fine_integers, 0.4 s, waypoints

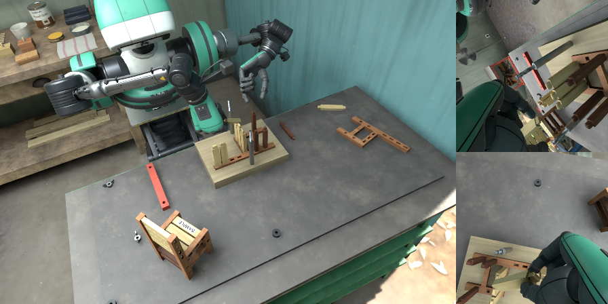R 496 123 250, -48 48 -73, 77 -16 -61, 0, tips 15 37 124, 16 58 126, 7 45 63, -10 43 56, -22 42 51. L 418 257 228, 83 -37 -43, 53 77 35, 22, tips 15 -21 125, 15 -72 126, 7 -43 74, -10 -40 66, -21 -39 60. Base. Camera 1126 -80 843, -64 21 -74, 40 91 -9
49635,12295,24985,-19551,-13903,1632,0,1485,3732,12440,1575,5803,12552,684,4500,6263,-977,4265,5591,-2197,4168,5053,41823,25697,22807,8032,18430,-148,2172,1530,-2109,12465,1483,-7244,12587,661,-4319,7420,-1002,-4041,6604,-2100,-3930,5988,0,0,0

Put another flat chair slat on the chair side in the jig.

48365,13425,22292,-22493,-18695,1235,97,1615,5106,11969,1775,4412,12054,680,4504,6258,-987,4281,5578,-2128,4079,5111,40405,34636,18030,3726,22347,1530,2141,1557,-2153,12464,1519,-7136,12579,657,-4330,7442,-1008,-4060,6581,-2142,-3845,5910,-12,33,2
